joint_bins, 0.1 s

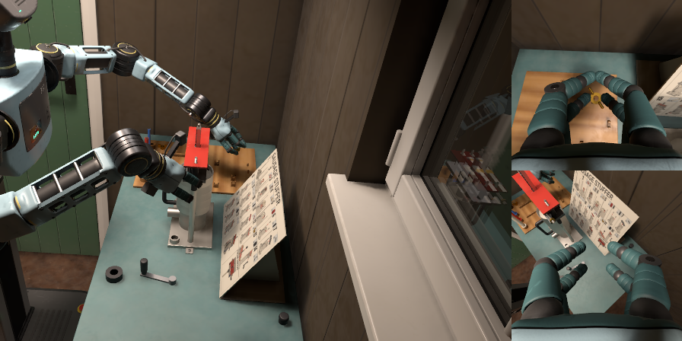R joints 82 74 -56 98 -70 75 -114, 534 -290 1219, 46 54 -71, 76 -64 0, 28, tips 19 -22 131, 19 22 131, -19 22 131, -19 -23 131. L joints 79 50 -97 78 -131 39 -36, 691 316 951, 71 4 -70, 4 -100 -1, 0, tips 19 4 131, 19 -9 131, -19 -16 131, -19 14 131. Torso joints 750. Base. Camera 571 -1144 1870, 11 82 -57, 99 -4 13

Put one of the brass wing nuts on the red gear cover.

128 128 128 128 128 128 128 65 128 128 128 128 128 128 128 128 128 128 128 128 135 126 131 136 132 138 126 0 128 128 128 128 128 128 128 128 128 128 128 128 128 128 128 128
